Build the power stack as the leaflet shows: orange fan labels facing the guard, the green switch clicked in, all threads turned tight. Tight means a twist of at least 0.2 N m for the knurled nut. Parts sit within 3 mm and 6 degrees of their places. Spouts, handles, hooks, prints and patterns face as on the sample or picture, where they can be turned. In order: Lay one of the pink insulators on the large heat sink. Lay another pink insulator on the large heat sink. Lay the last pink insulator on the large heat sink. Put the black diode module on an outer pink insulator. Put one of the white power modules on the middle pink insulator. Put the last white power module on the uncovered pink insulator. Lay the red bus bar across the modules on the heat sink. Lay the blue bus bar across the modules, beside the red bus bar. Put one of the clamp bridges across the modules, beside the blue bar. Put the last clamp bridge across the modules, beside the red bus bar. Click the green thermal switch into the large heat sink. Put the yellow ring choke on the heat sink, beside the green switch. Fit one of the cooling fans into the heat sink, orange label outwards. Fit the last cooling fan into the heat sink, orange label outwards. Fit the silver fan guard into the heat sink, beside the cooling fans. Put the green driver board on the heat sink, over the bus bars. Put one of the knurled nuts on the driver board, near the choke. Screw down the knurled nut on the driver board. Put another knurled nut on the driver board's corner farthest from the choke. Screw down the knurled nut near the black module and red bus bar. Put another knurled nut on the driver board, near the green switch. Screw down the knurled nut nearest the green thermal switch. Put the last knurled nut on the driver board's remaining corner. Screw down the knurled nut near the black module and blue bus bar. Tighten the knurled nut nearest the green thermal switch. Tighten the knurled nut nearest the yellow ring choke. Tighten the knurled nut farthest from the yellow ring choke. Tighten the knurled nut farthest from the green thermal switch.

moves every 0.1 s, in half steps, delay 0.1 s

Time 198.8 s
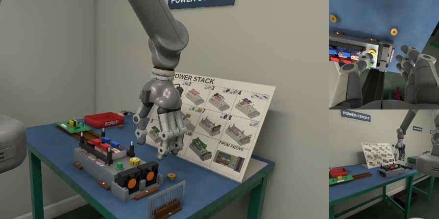C514 R496564423492600503577508437102t500438683i530585679m500564684r470579682e445426379

Rr500524486
Rt500489496i500510492r500513490
Rr500512490
Rt500501499m500497499
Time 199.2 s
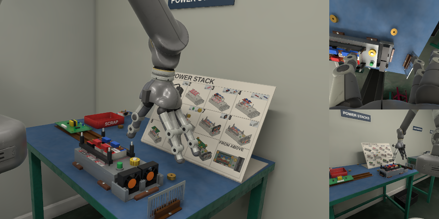C514 R496564423492600503577508437152t500409677i530624658m500590679r470617663e445426379

R502500498500496500500t500510500m500489500
R504500492500490500500t500503502i500499501m500494502r500501500
R506500480500476498500t500501499i500499500m500499499r500501499
R509500466502460496500t500502499m500497499
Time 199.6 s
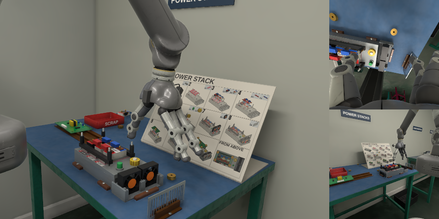C514 R497564422492600502581508442146t500413677i530625657m500583679r470624657e445426378

R513500454504444496500t500502499m500498499
R517500446504434494500t500503499i500503497m500497499e503496464
R519500444502430494500t500501500m500497500
R517500442500430496500t500507502i500502498m500487503r500496504
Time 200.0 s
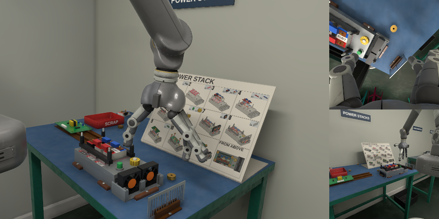C514 R500564411495600502598505483140t500416676i530620661m500579678r470625657e445425371

R517500444500430496500t500501500i500505496m500497500r500500501
R519500444502430494500t500507502i500503498m500491502r500496503
R517504442500430494500t500500499i500505496m500507498r500501499
R515512446498434496500i500504497r500503497
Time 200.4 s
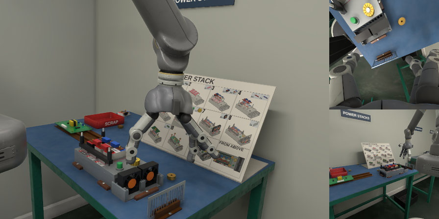C514 R504565398498600501593501538128t500420677i530622660m500571680r470621661e444425365

R513526458498446498500r500505496
R511538468500460498500r500505496
R506532482500478498500r500503497
R502520492498492500500r500501499
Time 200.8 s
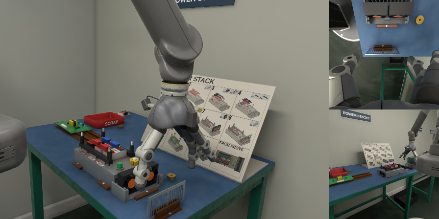C514 R507571389500600500572500569136t500420676i530624657m500579678r470624658e449427361

hold
R500502500500500498500r500503497
Rr500503498
hold
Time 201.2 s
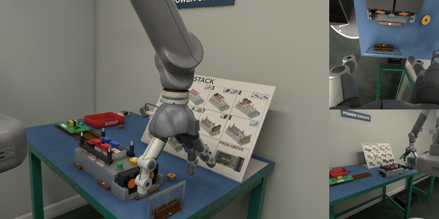C514 R507573389501600500571500571136t500419676i530624657m500579678r470623659e450427361

Rr500501499
hold
hold
R500502502500502502500
R498506502
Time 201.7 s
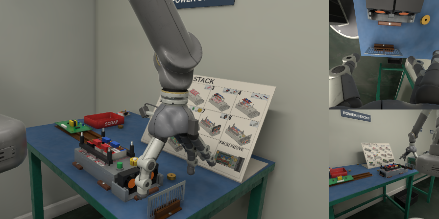C514 R507573389501600500571500571136t500419676i530624657m500579678r470625657e450428361

R500516500500502500500
R500524500
R500528500e522514494
R500528502
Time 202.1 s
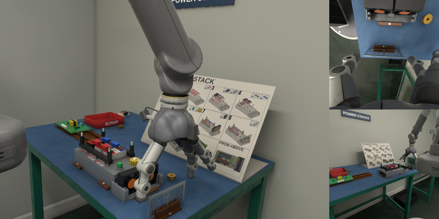C514 R507577389500600500572500570136t500419676i530625657m500579678r470625657e454430361

R500518500
R498508500
R498502500
hold
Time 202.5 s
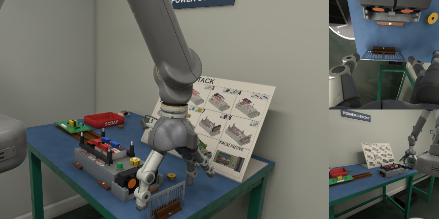C514 R507580389500600500572500570136t500419676i530625657m500579678r470625657e456431361

hold
R500500500t500508500m500491500
Rt500512500m500488500
Rt500509500m500494500
Rt500501500i500498502m500497501r500498501
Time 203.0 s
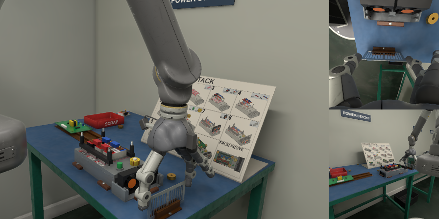C514 R507580389500600500572500570120t500427676i530625657m500571678r470625657e456431361

Rt500502501i500493506m500491502r500495505
Rt500503501m500489502r500493506
Rt500507501i500492506m500489501r500492506
Rt500508501i500492506r500492506
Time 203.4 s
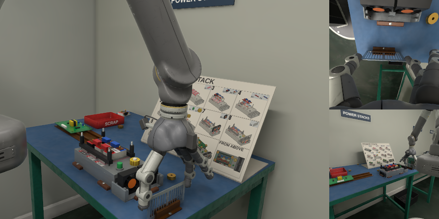C514 R507580389500600500572500570119t500426676i530618663m500569679r470618663e456431361

Ri500492506r500492506
Rt500508501i500492505m500490501r500492505
Ri500492505r500492505
Ri500492505r500492505
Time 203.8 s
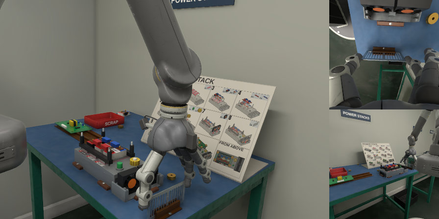C514 R507580389500600500572500570119t500427676i530608670m500569679r470608670e456431361

R500498500i500492505r500492505
R500494500i500492504r500492504
R500490500
R498478502
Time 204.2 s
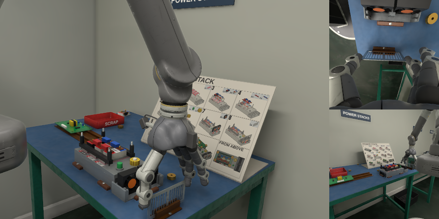C514 R507579389500600500572500570119t500427676i530598675m500569679r470598675e455431361

R496458506i500496501r500496502
R486450520
R471458540
R459474557
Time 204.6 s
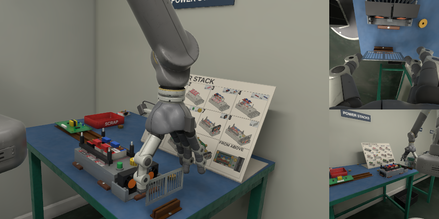C514 R503570394500600500572500570119t500427676i530594676m500569679r470595676e447426363

R451490571
R449502567
R459508555
R473510538
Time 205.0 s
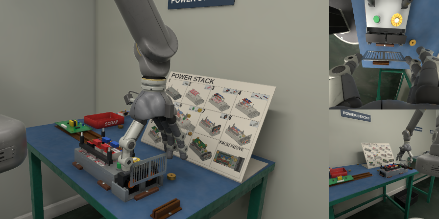C514 R493569408500600499572500570119t500427676i530594676m500569679r470594677e443424369

R488514518
R496512506
hold
hold
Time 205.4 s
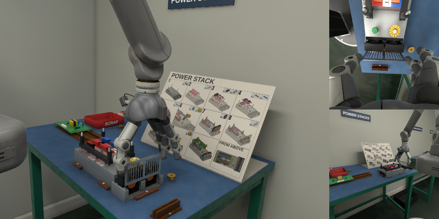C514 R491572411500600500572500570119t500427676i530594676m500569679r470594677e445425371

hold
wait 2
R500500500
R500504500502500500500
R500510500
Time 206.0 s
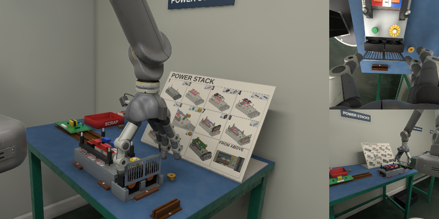C514 R491572411500600500572500570119t500427676i530594676m500569679r470594677e445425370

R500514498
R500516500
R500518500
R500518500
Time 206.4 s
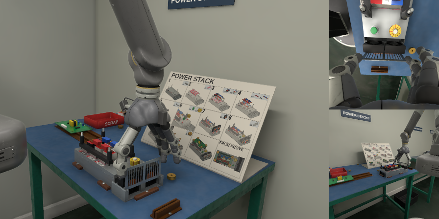C514 R491576411500600501572500570119t500427676i530594676m500569679r470594677e448427371

R498518500
R498518500
R500516500
R500510500500500498500
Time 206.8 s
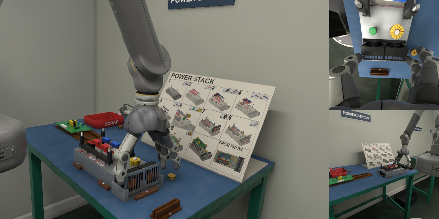C514 R491580411500600501572500570119t500427676i530594676m500569679r470594677e451428372

R500504500
hold
hold
hold
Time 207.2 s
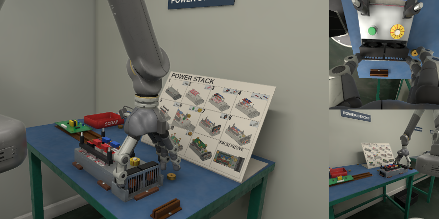C514 R491580411501600501572499570119t500427676i530594676m500569679r470594677e451429373

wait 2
Rt500504501m500495501
Rt500501500m500500501
Rt500498500m500501500
Rt500497500m500502500
hold
Rt500498500i500502499m500502500r500502499
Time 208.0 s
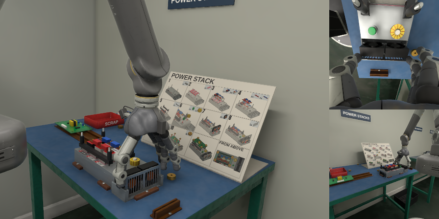C514 R491580411501600501572499570124t500424676i530594676m500572679r470594677e451429373

Rt500498500i500512494m500505500r500513493
Ri500516491r500519490
Rt500498500i500521488m500504499r500519489
Rt500498500i500515491r500515490
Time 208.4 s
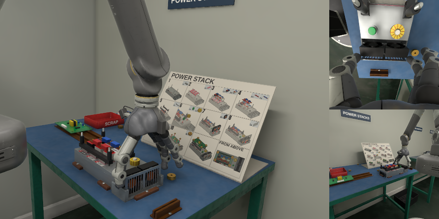C514 R491580411501600501572499570131t500422676i530610668m500576679r470612667e451428373

Rt500498500i500511493r500511491
R500496500i500508493m500501500r500508493
R500490500r500505496
R498472502i500503497r500505496
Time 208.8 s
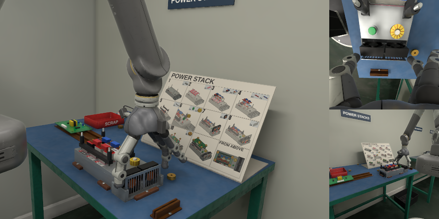C514 R491579410501600501572499570134t500420676i530620661m500578678r470621660e450428372

R496446504500498500500i500503497
R488430518500494500500t500508500i500505495m500492500e446474483
R473426538500486502500t500512500m500488500
R457442561500478502500m500488500
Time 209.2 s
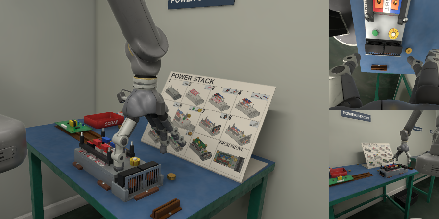C514 R488565415501600501568499574122t500426676i530619662m500571678r470623659e439422370

R443466585500472500500t500507500m500488500
R432484599500466500500t500505500m500488500
R430494603500464502500t500505500m500488500
R428500603500464502500t500507500m500488500
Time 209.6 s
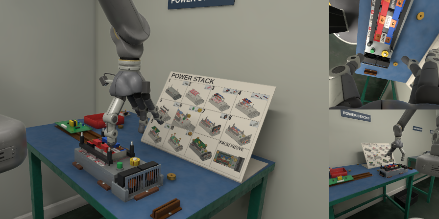C514 R474560435501600500547499588100t500433676i530619662m500557678r470623659e435422376

R428502603500464500500t500508500m500488498
R428500601500464500500t500509500m500488493
R428500601502464502500t500509500m500488487e529522547
R428500603502464502500t500509499m500488484e529526553
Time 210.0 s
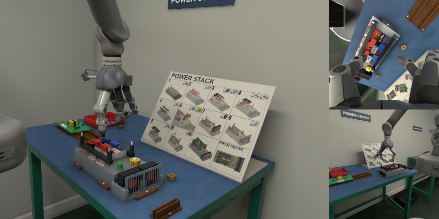C514 R457560458500600500521500598075t500442676i530619662m500541671r470623659e440426386

R430500601500466500500t500509500m500491489e523528560
R428500603500466500500t500511494m500497495
R428500603502464500500t500512489m500498499
R430500601502464500500t500512485
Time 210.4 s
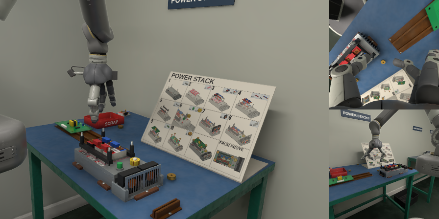C514 R441560481500600499493501600054t500455672i530619662m500533661r470623659e444433402

R430500601502464500500t500511487
R428502601502464500500t500505498i500504496m500496498r500501499
R428504601502464500500t500496504i500505495m500500499r500502498
R428514601502464502500t500498500r500502498e489562584
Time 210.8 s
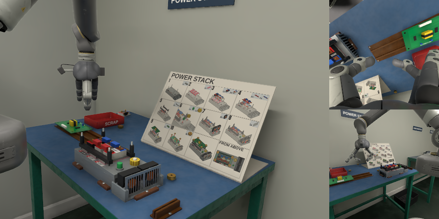C514 R425561504501600499465501594043t500464663i530619662m500530659r470622659e442443420

R428532601502466502500t500502495m500502501e484574588
R432552601502466500500t500503496m500500501e472582592
R432568597502466500500t500501499i500505496m500497499r500501499e462590589
R441572583502470500500t500502499i500506495m500501500r500502498e461588575
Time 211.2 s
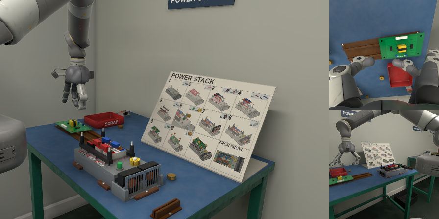C514 R409571526500600499441501581043t500464659i530619662m500531660r470622659e436462441

R457568563504478500500t500500499m500498499
R475548540504486500500t500502498i500500499m500496499r500500499
R492526518t500504498i500493506m500493498r500495504
R500510506t500501500i500502498m500502501r500505496
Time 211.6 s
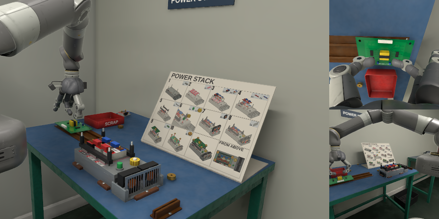C514 R402583536500600499432501573038t500466658i530621660m500527659r470617663e430475450

hold
Ri500504496r500510492
Ri500503497r500505496
Ri500504496
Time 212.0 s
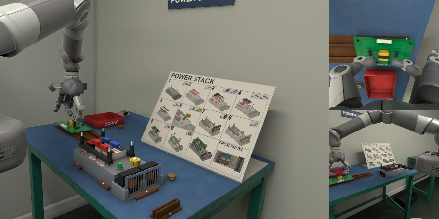C514 R402583536500600500432500574041t500466658i530621660m500531660r470624657e430475450

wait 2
R500502498
R500506498
R500516498
R500524498
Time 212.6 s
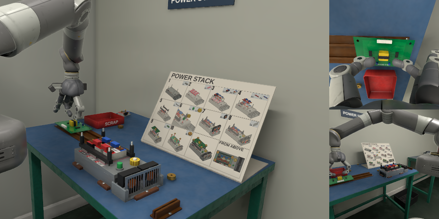C514 R402584536500600500432500574041t500466658i530622660m500531660r470625657e430476450

R500526500
R500524500
R500516500
R500508500
